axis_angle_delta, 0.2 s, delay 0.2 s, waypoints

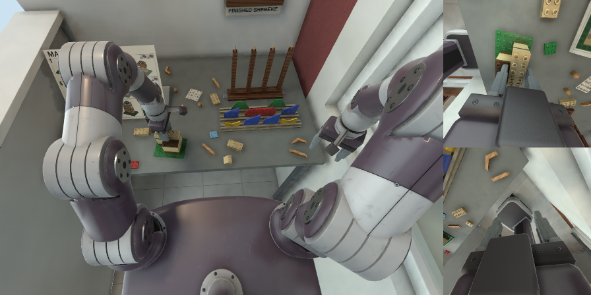R 281 -342 220, 1 0 -100, -58 -82 0, 71. L 455 187 91, 0 0 -100, 99 -15 0, 39. Base. Camera 7 -4 789, 47 -3 -88, -6 -100 0

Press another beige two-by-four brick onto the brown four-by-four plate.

right position: 0.0 0.0 0.0; rotation: 0.02 -0.05 -1.00 0.4
left position: 0.0 0.0 0.0; rotation: 0.03 0.72 -0.69 0.4
base: 0.0 0.0 0.0
